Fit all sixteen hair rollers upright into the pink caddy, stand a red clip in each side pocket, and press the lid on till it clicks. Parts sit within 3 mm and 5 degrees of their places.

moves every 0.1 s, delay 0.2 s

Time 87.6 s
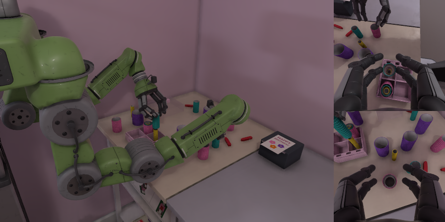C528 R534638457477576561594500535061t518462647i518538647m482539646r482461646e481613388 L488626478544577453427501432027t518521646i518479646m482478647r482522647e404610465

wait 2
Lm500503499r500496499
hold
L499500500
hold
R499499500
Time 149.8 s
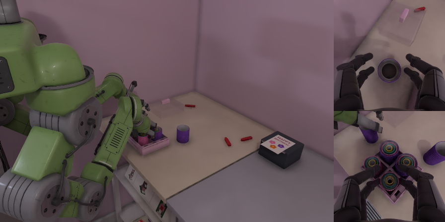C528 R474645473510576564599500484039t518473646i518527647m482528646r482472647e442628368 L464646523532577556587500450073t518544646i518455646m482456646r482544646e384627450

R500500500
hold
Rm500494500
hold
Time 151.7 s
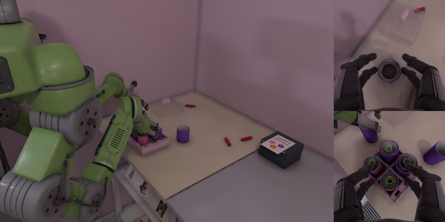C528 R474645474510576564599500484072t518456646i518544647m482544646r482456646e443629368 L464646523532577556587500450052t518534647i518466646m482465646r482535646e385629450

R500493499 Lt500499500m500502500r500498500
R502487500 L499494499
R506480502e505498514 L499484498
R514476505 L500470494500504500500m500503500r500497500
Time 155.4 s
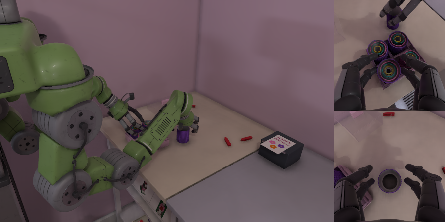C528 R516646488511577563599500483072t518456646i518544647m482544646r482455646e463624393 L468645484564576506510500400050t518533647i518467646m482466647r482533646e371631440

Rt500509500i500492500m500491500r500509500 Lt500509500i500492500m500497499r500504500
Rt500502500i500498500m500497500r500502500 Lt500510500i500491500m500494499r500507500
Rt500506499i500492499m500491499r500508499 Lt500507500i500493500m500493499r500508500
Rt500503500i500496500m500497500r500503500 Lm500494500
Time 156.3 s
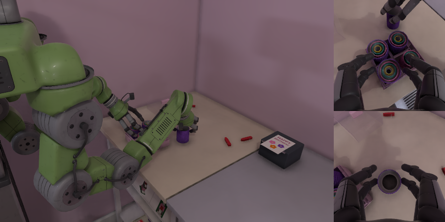C528 R516646488511577563599500483053t518465646i518534646m482534646r482465646e463624393 L468645484564577506509500400069t518543647i518458646m482457646r482543646e371631440

R500498499t500499501i500504501m500500501r500501500 L499498500
R500491499 L499489500e506501504
R502483497 L502478502e514502510
R509473491t500499500 L515471512500498499500e528502520
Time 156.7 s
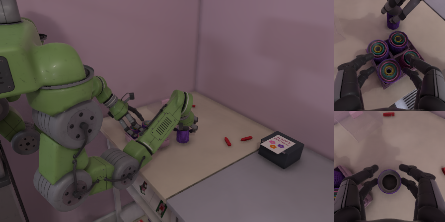C528 R517644488511577563599500483049t518468647i518532646m482535647r482466646e463624393 L468642484564577506510500400069t518543647i518458646m482457647r482543646e372631441

R517467484 L528472523500496499500e539498528
R525468478m500498499r500502500e514487500 L537482532500494499500e544498531
R530474472m500497499 L541491537501493499500
R531480467 L541498539501493498500
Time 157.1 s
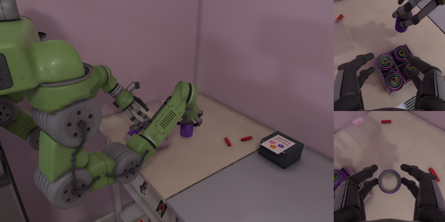C528 R523633482511576564599500483050t518467647i518533647m482535647r482466646e467618393 L477634493565576509514500401070t518543647i518458646m482457647r482543646e386631451

R526482464 L540498540501494498500
R509488463r500503500 L539499541501494498500
R490493466e489505484 L538499542501494497500
R469497479 L537499543502494497500
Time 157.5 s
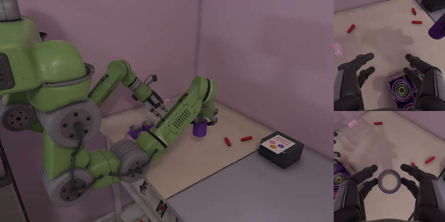C528 R533626468511576564599500483050t518467647i518533647m482534647r482466647e470616389 L495633510564575515523499403070t518543647i518458646m482457647r482543646e402628462

R456499493m500497500r500503500 L536499545502494498500
R449498503 L535498547501494498500
R449500507r500504500 L533500547501494498500
R449500510 L532500548502495498500
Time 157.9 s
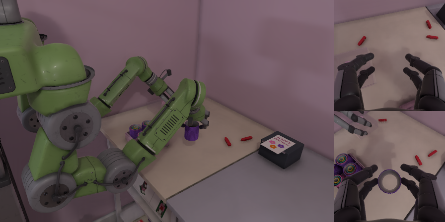C528 R518625463512576564598500482050t518467647i518533647m482534647r482466647e459619383 L510633528565574520530499405070t518543647i518458646m482457647r482543646e416624474

R449500511 L531500548502495498500
R449500511500499500500m500496499 L529502549502495498500
R450500511 L527506550501496498500
R450500512 L523516548501497498500
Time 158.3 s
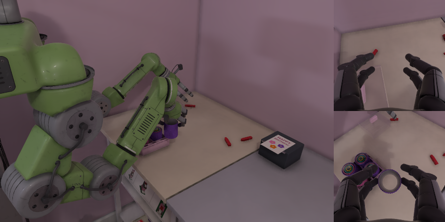C528 R498625467512576563598499482050t518467647i518533647m482534647r482466647e450621378 L523633548564573525536500407070t518543647i518458646m482457647r482543646e428616486

R453500513r500504499 L519526543502497498500
R460501510 L512534530
R470501507 L506535517
R482501504 L501527506501499499500
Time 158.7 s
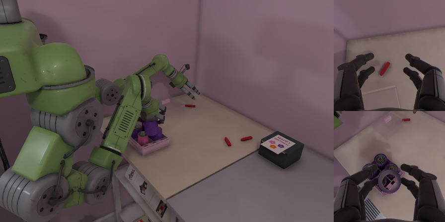C528 R478626473512576563598499483050t518467647i518533647m482534646r482466647e445622375 L532644566564572527539500408070t518543647i518458646m482457647r482543646e435609497

R491502501 L500516501
Rm500496500
Re504514512
Re505514513
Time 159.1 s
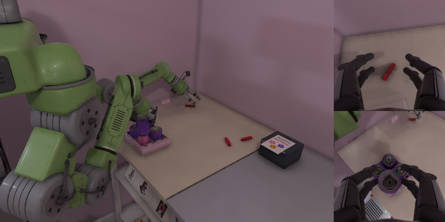C528 R474627474511576563599500483050t518467647i518533647m482534647r482466647e445622374 L533650568565571528540500408070t518543647i518458646m482457647r482543646e436610497

Rm500495499r500504499
R499499500
Lt500497500i500503500m500503500r500497500
Rr500505499 Lt500492500i500509500m500508500r500491500
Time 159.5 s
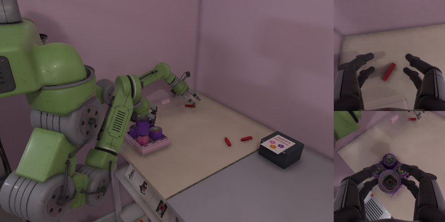C528 R474627474511577563599500483050t518467647i518533647m482534647r482466647e445623375 L533650568565571528540500408070t518543647i518458646m482457647r482543646e436610497

Lt500488500i500512500m500512500r500488500
Lt500489500i500511500m500512500r500489500
Lt500496499i500506499m500506499r500494499
Lt500499500i500501500m500502500r500499500
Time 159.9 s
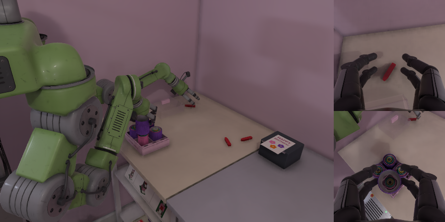C528 R474627474511576563599500483050t518467647i518533647m482533646r482466646e445623375 L533650568565571528540500408048t518532647i518468647m482467647r482533647e436610497

R500501499 L499500499t500498500i500503500m500503500r500497500
R500509499 L499502499t500493499i500509499m500510498r500491499
R500518499 L499505499500499500500t500499500i500502500m500502500r500498500
R499526499 L499509499t500501500i500498500m500499500
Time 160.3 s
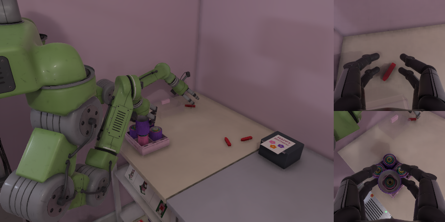C528 R474629474511577563599500483050t518467647i518533647m482533646r482466646e445624375 L533651568565571528540500408036t518527646i518475646m482475646r482526646e435611497

R499531499r500506499 L499513498i500496501r500504501
R499531498m500495500 L499512499
R499527498 L499508499
R499518499 L500503499
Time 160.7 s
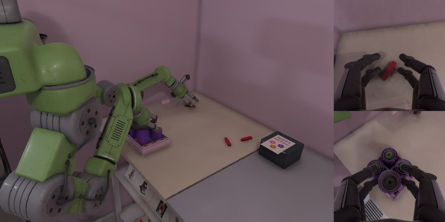C528 R474640474511577563599500483050t518467647i518533647m482534647r482466646e443628370 L532656567564571529541500409042t518529646i518471647m482472646r482529647e435612497

R499510499
R500503499m500495499 L499501499
hold
Rm500495499
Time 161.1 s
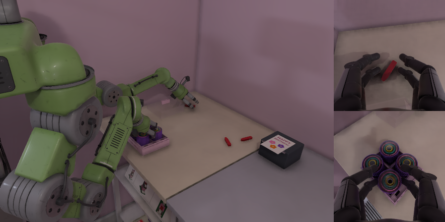C528 R474645474511576564599500483050t518467647i518533647m482534647r482466646e443630368 L532656567565571529541500409042t518529646i518471647m482471646r482528647e435612497

hold
Rt500497500i500503500m500498499r500503500 Lt500498500i500503500m500502500r500498500
Rt500491500i500509500m500505499r500496500 L499502499t500492500i500509500m500508500r500492500
Rt500491500i500509500m500508500r500493500 Lt500489500i500512500m500511500r500488500
Ri500507500m500509500r500492500 Lt500489500i500512500m500511500r500488500
Lt500489500m500511500r500487500
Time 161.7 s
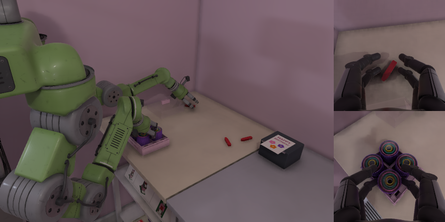C528 R474645474511576563599500483061t518461647i518538647m482536646r482465646e443630368 L533656567565571529541500409032t518524646i518476647m482475646r482526647e435612497

Rm500503500 Lt500496501i500506500m500504501r500494500
Rr500498500 Lt500496500i500504499m500505500r500494499
Li500504499m500503499r500495498
L499501500t500494498i500508497m500509497r500489497
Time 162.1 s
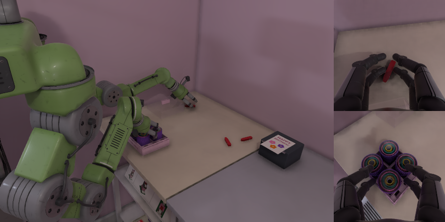C528 R474645474511576564599500483069t518457647i518543647m482543646r482458647e443630368 L533656567565571529541500409011t518514647i518486647m482485647r482517647e435612497

L499496499t500493497i500511496m500512495r500487495
R499498499 L499490498t500494497
R499489499 L498478494500503500500
R502479499500501500500 L497469488500507500500t500504502i500494503m500501501r500498500
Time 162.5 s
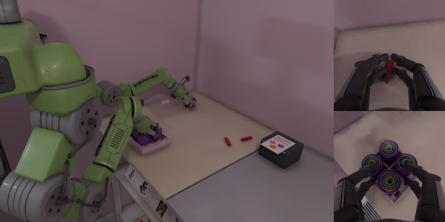C528 R474645474511577563599500483069t518457647i518543647m482543646r482457647e443630368 L532656567564571529541500409000t518508645i518494644m482488646r482514646e435612497

R516472501501504500500 L495469479500513500500r500497500
R533472503503508499500 L495476472500518500500
R546480505505512499500 L494484469500521500500r500496500
R553491506505514498500 L494489468500522500500m500504499r500495499
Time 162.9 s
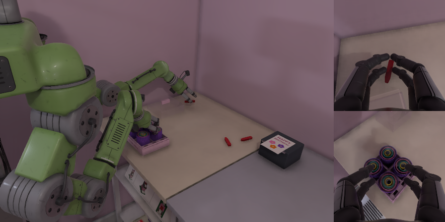C528 R479636474513576564598500480069t518457646i518543647m482543646r482457647e445627373 L531645561567571521529500404005t518511646i518490646m482486648r482514647e433611495

R555498505505515498500 L493494467500523500500
R555500505505515497500 L493496467499523500500m500505498
R555500505506515497500 L493498466499523500500r500495498
R555500506505515496500 L493499466499523500500m500505498r500494498
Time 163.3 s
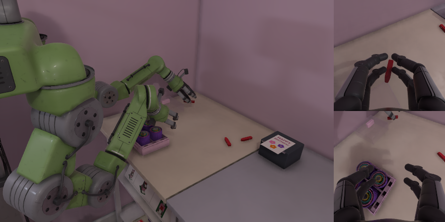C528 R501633477527571565592501461069t518457646i518543647m482543646r482457647e449627380 L529641548571571500499501400007t518512647i518489647m482486648r482513648e430612494

R555499506505515496500 L493500466499523500500m500505498
R556499506505515496500 L493500467499523500500m500506498
R555500505505515496500 L493499467500522500500r500493497
R555500506505516495500 L493498466500523500500
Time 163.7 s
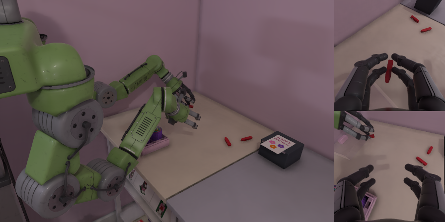C528 R524633480542566562583500443069t518457646i518543647m482543646r482457647e456627387 L526641534567571478469500405007t518512647i518489647m482487647r482513648e430612494

R555499506505516495500 L493499466499523501500m500507498
R555499506504515495500 L493499466499523500500r500493497
R555500506504515494500 L493500466499523500500m500507497
R555501507504515494500 L493501466500522500500m500508497
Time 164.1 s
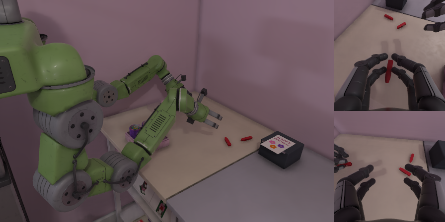C528 R547632482558560555569500427069t518457646i518543647m482543646r482457647e465625395 L523641520557571459441500419007t518512647i518489647m482487647r482513647e432610493

R554503507504515494500 L493504467500522501500r500492497
R553507507503515494500 L493509467499522501500m500508497
R550517506503514495500 L494516471499519500500
R544526506502512495500 L495522477500515500500
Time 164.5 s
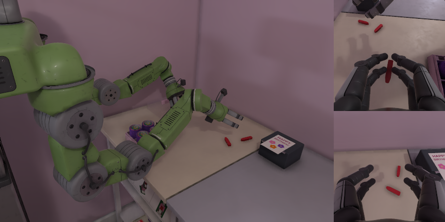C528 R571633485573553544552500415069t518457646i518543647m482543646r482457647e476622404 L520643506542571444419500441007t518512647i518489647m482487647r482513647e435607492

R530533504502509496500 L496522486500509500500m500509497r500491497
R515533502501505497500 L498515494500504500500r500491496
R504525500 L499509497m500509496
R499513499 L499504498500501500500r500490496
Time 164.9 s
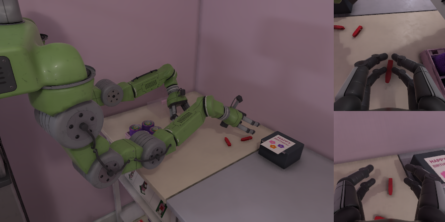C528 R587644487581548534538500408069t518457646i518543647m482543646r482457647e482621410 L518651498531571437410500456007t518512647i518489647m482487647r482513647e437609490

R498505499
hold
Lm500509497
Lr500489496
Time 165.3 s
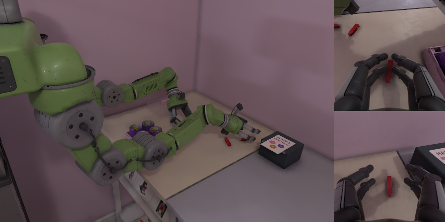C528 R588650487582547533538500407069t518457646i518543647m482543646r482457647e482622410 L518653498531571436410500457007t518512647i518489647m482488647r482513647e438609491

Rt500503500i500497500m500497500r500503500 Lm500510497
Rt500509500i500492500m500491500r500508500 Lm500510496
Rt500512500i500488500m500488500r500512500
Rt500512500i500488500m500488500r500512500 Lm500511496
